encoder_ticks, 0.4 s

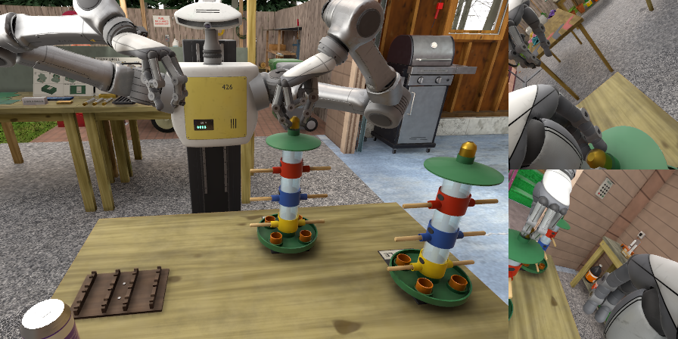R joints 100 85 -66 137 91 -48 41, 526 -128 382, 19 19 -96, 67 69 26, 38, tips 14 24 134, 26 78 135, 7 78 136, -11 43 71. L joints 71 54 -22 110 117 -97 -19, 536 145 334, 1 0 -100, 15 99 0, 15, tips 16 -34 134, 26 -65 135, 7 -66 135, -11 -46 60. Torso joints 574. Base. Camera 1180 -80 513, -89 18 -41, 20 98 1
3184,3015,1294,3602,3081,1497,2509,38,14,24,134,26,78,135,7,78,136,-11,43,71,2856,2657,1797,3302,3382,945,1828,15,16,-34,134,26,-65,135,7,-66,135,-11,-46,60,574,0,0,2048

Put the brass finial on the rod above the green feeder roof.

3182,3015,1300,3601,3084,1495,2508,38,14,24,134,25,78,135,7,78,136,-11,43,71,2878,2635,1787,3252,3435,894,1728,17,16,-33,134,26,-66,135,7,-67,134,-11,-45,61,573,0,0,2048
